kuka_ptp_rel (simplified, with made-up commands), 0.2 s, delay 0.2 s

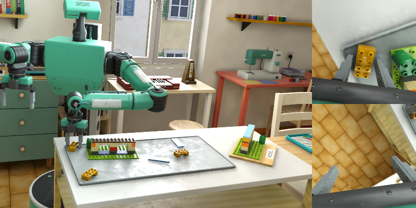R joints 102 25 -91 86 -80 94 -119, 633 -87 1000, 0 1 -100, 0 100 1, 110. L joints 76 36 -85 106 78 -90 67, 545 129 806, 0 0 -100, 5 100 0, 46. Torso joints 539. Base. Camera 2073 570 1514, -95 -6 -29, -9 99 9

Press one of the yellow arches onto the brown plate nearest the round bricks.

L: PTP_REL {A1 -0.12, A2 0.08, A3 -0.01, A4 0.08, A5 -0.12, A6 0.15, A7 0.01}
L: GRIP(5.9)
